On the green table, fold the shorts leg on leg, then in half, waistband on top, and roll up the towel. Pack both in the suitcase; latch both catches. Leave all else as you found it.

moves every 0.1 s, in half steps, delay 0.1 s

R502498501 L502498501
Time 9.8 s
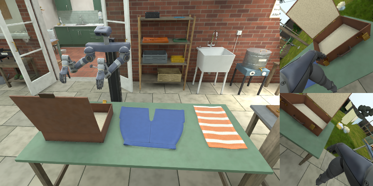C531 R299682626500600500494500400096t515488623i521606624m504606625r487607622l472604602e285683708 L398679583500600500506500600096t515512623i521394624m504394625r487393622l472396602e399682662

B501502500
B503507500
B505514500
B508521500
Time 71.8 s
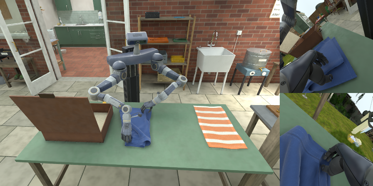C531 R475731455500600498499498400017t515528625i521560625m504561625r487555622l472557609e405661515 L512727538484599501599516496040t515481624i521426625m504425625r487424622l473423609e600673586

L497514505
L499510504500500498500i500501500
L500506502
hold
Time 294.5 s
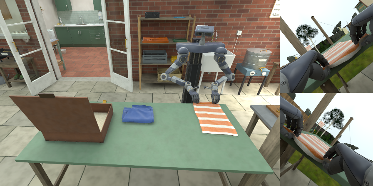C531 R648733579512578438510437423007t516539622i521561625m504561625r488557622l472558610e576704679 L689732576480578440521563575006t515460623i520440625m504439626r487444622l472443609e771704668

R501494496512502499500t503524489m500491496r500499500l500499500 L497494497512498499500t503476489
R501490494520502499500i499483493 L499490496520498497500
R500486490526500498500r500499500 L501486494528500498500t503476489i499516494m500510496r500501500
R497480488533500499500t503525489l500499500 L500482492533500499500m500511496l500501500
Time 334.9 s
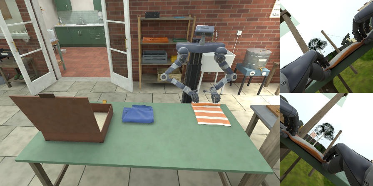C531 R647732579510556418512417445007t515536624i521557625m504559625r488554622l472554610e575703676 L691732576479555419519583552008t516463623i521440625m504439625r487442622l472440609e774701665

Lt501487495l501502500
Lt501491497
Rt500503499i500499500m500499499 L500500502502500500500t501487495i500510497m500505498r500502500
R502498501504500499500t500506498i500497499m500498499 L499498502506500499500t502483493i500512496m500506498l500501500
R502498501508500500500t500510497i500495499m500497499 L498496500510500500500t502480491i500514495m501507498
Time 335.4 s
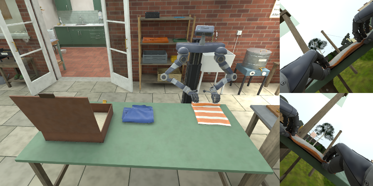C531 R647732579510556418512417445007t516536624i521557625m504559625r488554622l472554610e575703676 L691732576479555419519583552002t516458622i521441625m504441625r487443622l473443609e774701665

R502496500512500499500t502518493i499491496m500495498 L500496500512500499500t502478489i499515494m501508497r500502500l500501500e497502515
R501496498516500498500t503527488i499486494m500492497 L500494500516500498500t502477489i499516494r500502500l500501500
R500492498518500498500t503527487i499485494 L500490498520500499500m500508497l500501500e504496501
R499488496522500499500 L499486496522500499500r500502499l500501500e505496495
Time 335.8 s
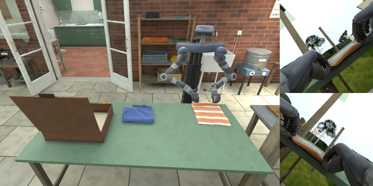C531 R647731579510562422511422439002t516540623i521556625m504558625r488554622l472554610e575703677 L691732576480562424520579558001t517457622i521441625m504442625r487444622l473444609e774702668

R498484492526500498500t503526487m501492497r500498500l500499500 L499482494526500498500t502477488i498517493r500503499l500502500e503498493
R498478490530500497500i498484494 L502478491530500497500m501508496
R498476490534500498500t503527487r500498500 L502476491534500498500
R500476490534500498500i498484493m500492496l500499500 L500476490536500498500
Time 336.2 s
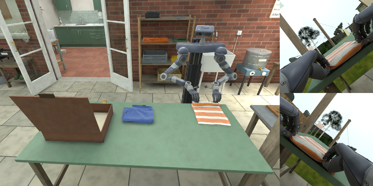C531 R647728578511577437510436424000t516541623i522556625m504557625r488552622l472554610e575703677 L691728575481577439521564574000t516457622i522442625m504443625r487447622l472446610e775700665

R501478487534500498500i499483493m500492496 L497478488536500498500m500508497
R501480487536500498500t503528486m500491496r500499500l500499500 L497480488534500498500
R499480486536500498500 L499480486534500498500
R498480484534500498500 L498480484534500498500t502476488
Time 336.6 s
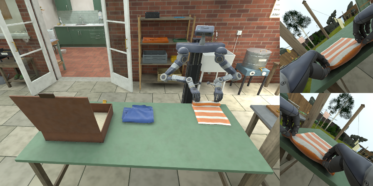C531 R647724575513591460509459409000t516541623i522555625m504556625r488551622l472553610e573700664 L691724572482591462522541589000t516457622i521442625m504444625r487448621l472446609e777694649

R499480480534500496500r500499500l500499500 L497480480534500498500
R498482476534500496500 L497482476536500498500
R500484473534500498500 L498486474536500498500
R499488471534500498500 L498490474534498498500
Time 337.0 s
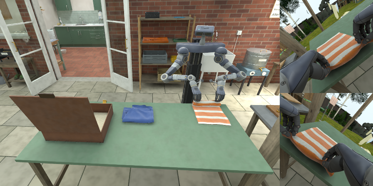C531 R647720571514598486509484402000t516541623i523555625m504555624r488550622l472552610e573694647 L691720568484598488522515596000t516457622i521442625m504444624r487448621l472446609e777684632

R499494471534500496500 L498494472534498498500
R498500472534500496500 L498500472534500498500i499517494
R497504468534500498500 L497502470534500498500
R499504467534500498500 L497504468534500498500
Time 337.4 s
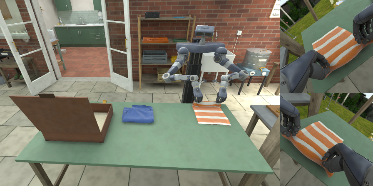C531 R646719565516598512509511401000t516541623i523555625m504554624r488550622l472552610e575685633 L690719562486598515522489597000t516458623i522443625m504444624r487448621l472446609e772675620

R499506467534500498500e529462448 L499506467534500498500t503474487m500507497r500501500l500501500e459472454
R497508468533500499500t503528486e532464452 L499508469533500499500i497516493e455474457
R497512470532502497500 L497512470533500499500
R498518472530502497500 L498518472530500497500t503474487i498517493m501507497
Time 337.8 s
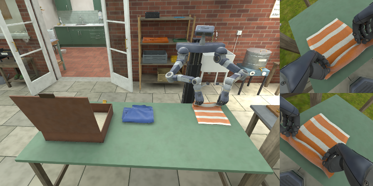C531 R646720558517591538510537408000t516541623i523555625m504554624r488550622l472552610e582677621 L690720556487591540522463590000t516458623i522444625m504445624r487449621l472447610e763669610

R498522474528500498500 L498522474528500498500i499517493
R497524478524500498500 L501526477524500498500
R498526484518500500500 L500528484518498498500
R498526490513500501500 L500528490514498499500
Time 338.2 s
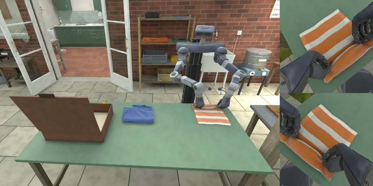C531 R646725553520580557511556418000t516542623i523555625m504554624r488550622l472552610e592673613 L689725550488579560522443580000t516458623i523444625m504445624r487449621l472447609e750667603

R499524496508500500500 L501522498508500500500
R499518502 L503518503504500499500
R500510508502502500500 L502512508
R499506513 L501506512
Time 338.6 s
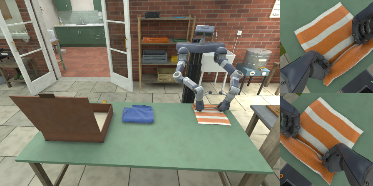C531 R646729552520575563511562423000t516541623i523555625m504554624r488550622l472552610e598673610 L689729549488575566521437575000t516458623i522444625m504446624r487450621l472447609e743668601

R500506516 L502506516r500499501
R499504523 L503506522
R501504531 L505504530
R500504535 L504504536
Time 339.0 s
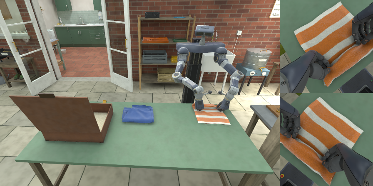C531 R646730554520575563511563423000t516541623i523555625m504554624r488550622l472552610e596674612 L689729551488575565521437575000t516458623i522444626m504446624r488451621l472447609e746669602

R501504539e475512516 L503506540e527508512
R502504543 L504506542
R501504549 L505504546
R501506547 L505504546
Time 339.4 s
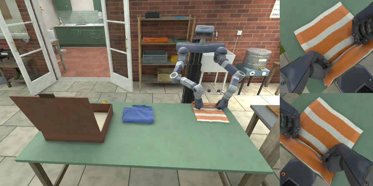C531 R647730561520575563510562423000t516541623i523555625m504554624r488550622l472552610e591677616 L689729559489575565521438575000t516458623i522444626m504446624r488451621l472447609e752671605

R501504531 L505506532
L503506514
hold
hold
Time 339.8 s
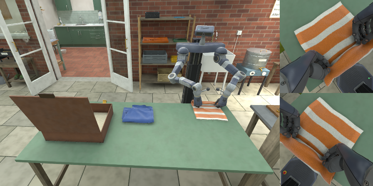C531 R647730567521575563510562423000t516541623i523555625m504554624r488550622l472552610e587680619 L690729564488575565521438575000t516458623i522444626m505446624r488451621l472447609e756673608

R498504511 L503504512
R499504515 L502504516
R499504515 L502504516
R500502510 L503502514
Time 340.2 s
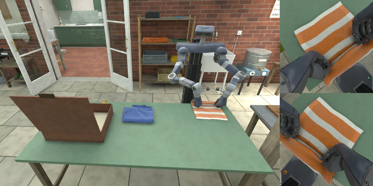C531 R647730568521575563510563423000t516541623i523555625m504554624r488550622l472552610e587680620 L690729565489575565521437575000t516458623i522444626m504446624r488451621l472447609e757673608

R499500506 L502500508
R499496504499498502500 L501498504
R501496504486500503500t502521491i497488495m501496499r500502500l500502500 L501498504
R501496504476500502500t500506497i498497498m501501500r500506500l500505500
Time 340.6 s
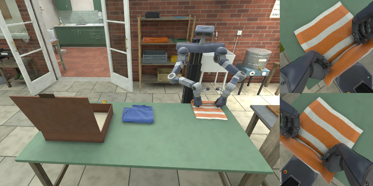C531 R647729569520575563511563423000t516542623i523555625m504554624r488550622l472552610e587680620 L690729566489575566521437575000t516458623i522444626m504446624r488451621l472447609e758673609

R501496504476500502500t499495501i499502500m500504501r500507500l499507500
R500498502480500501500t499493501i500504500m500505501r500507500l500508500
R500498500482500500500t499491501i499504500m500506501r500506500e485502514
R500498500484500502500t499491501i499505500m500506501r500505500l501505500
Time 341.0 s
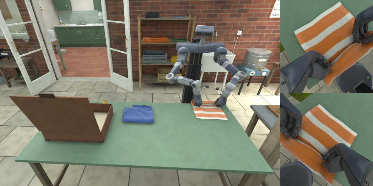C531 R647729568519585550510549413004t515538624i521557625m504557625r488557622l471558609e583683625 L690729567489575566521437575000t516458623i522444626m504445624r488450621l472447609e758673609

R500496500484500502500t500492500i500503500m500503500r500504500l501504500
R502496501484500502500t500493500i500503500m500503500r500504500l500505500 L501500504498500500500
R500496502482500502500t500495500 L501498504488500501500t502481492i498513495m500505499r500498500l500499500
R500496502482500500500t500496500i500502500 L499498502476500502500t500495498i498505498m499500500r500494500l500495500
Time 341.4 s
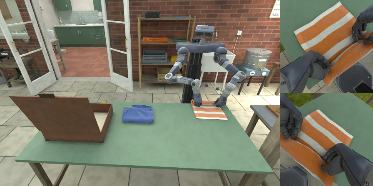C531 R647728567518590539509538408018t515529624i521562625m504562625r488562622l472564610e580684627 L690729567489575565521438575000t516458623i522444625m504445624r488450621l472447609e758673609

R501494504475500500500t500498500 L499498502474500502500t499505501i499499500m500497501r500492500l500493500
R501494506467500501500t500499500m500501500r500501500 L499498502480500501500t499508502i499497500m500494501r500491501l500495500e519500512
R499494506464500502500t500501500 L500496500482500500500t499509502m500494501l500495500
R499496506464500502500i500499500m500499500r500498500l501497500 L500496498482500502500t499509501i500496499r500495500l500495500
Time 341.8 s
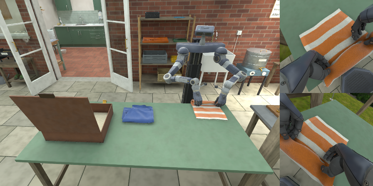C531 R647728567517596520509519402023t515526624i521564625m504564625r488564622l472566610e577688634 L690729566488585552521451585004t515462624i521442626m504443625r488443621l472441609e763674612

R502496508464500502500t500507499i500497499m500498499r500494500l501494500e492526543 L500498500484500502500t500508500i500497500r500497500
R502492508466500502500t500502500i500499500m500499500r500497500l500498500 L500496500484500502500t500507500i500497500m500498500r500497500l500496500
R500476508472500502500t500503500i500502500m500501500r500503500l500503500 L498496500484500502500t500506500m500498500r500498500l500497500
R501464512482500502500t500499501i500504501m500503501r500506500l500506500 L499496502482500500500i500498500m500498500r500498500
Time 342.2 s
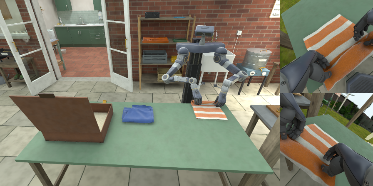C531 R647726567515599493509491401018t515529624i521562625m504563625r488560622l473562610e575694644 L690728565487591540522463590018t515471624i521438625m504438626r488438622l472436609e766676615

R502474528t500499500m500503500 L501496504474500502500
R505490546502500500500t500497500i500503500m500504500r500504500l500504500e494504518 L501494506468500503500t500501500m500499500r500499500e525512529
R505498556506500499500e494504520 L502494508464500502500t499500500
R502502555508500500500t500497500i500503500m500503500r500503500l500503500e496506519 L500494508464500502500t499499500r500499500l500499500
